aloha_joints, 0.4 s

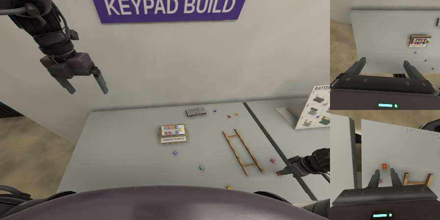R joints 77 103 -112 87 -55 5 57, 236 -622 48, 0 0 -100, -31 95 0, 31. L joints -17 141 35 108 -78 48 137, 431 274 432, 0 0 -100, 0 -100 0, 110. Torso joints 850. Base. Head 0 51. Camera 128 -2 695, 62 0 -78, 0 -100 0
[-0.300, 2.463, 0.608, 1.885, -1.369, 0.831, 2.392, 1.00, 1.337, 1.798, -1.957, 1.515, -0.959, 0.086, 0.988, 0.28, 0.850, 0.000, 0.000, 0.000, 0.001, 0.896]

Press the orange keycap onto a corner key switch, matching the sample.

[-0.298, 2.461, 0.607, 1.886, -1.369, 0.831, 2.392, 1.00, 1.295, 1.721, -2.058, 1.443, -0.820, 0.129, 1.069, 0.28, 0.850, 0.000, 0.000, 0.000, 0.001, 0.896]
